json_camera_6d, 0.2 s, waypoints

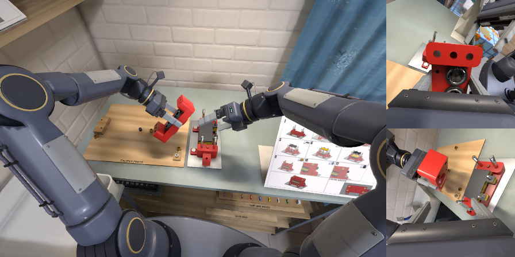R 64 -12 579, -74 29 61, 66 16 73, 100. L -58 -39 644, 74 54 40, 11 49 -86, 82. Base. Head 12 50. Camera 1461, 0 -64 -77
{"right": {"position": [0.064, -0.012, 0.579], "rotation": [-0.118, -0.943, 0.310, 0.664, 0.157, 0.731], "gripper": 0.100}, "left": {"position": [-0.058, -0.039, 0.644], "rotation": [0.664, -0.683, -0.304, 0.109, 0.491, -0.865], "gripper": 0.082}, "base": [0.000, 0.000, 0.000], "head": [0.203, 0.878]}

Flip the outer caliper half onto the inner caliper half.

{"right": {"position": [0.069, -0.006, 0.553], "rotation": [-0.080, -0.979, 0.188, 0.527, 0.118, 0.842], "gripper": 0.100}, "left": {"position": [-0.033, -0.036, 0.599], "rotation": [0.531, -0.798, -0.285, 0.062, 0.372, -0.926], "gripper": 0.072}, "base": [0.000, 0.000, 0.000], "head": [0.203, 0.878]}
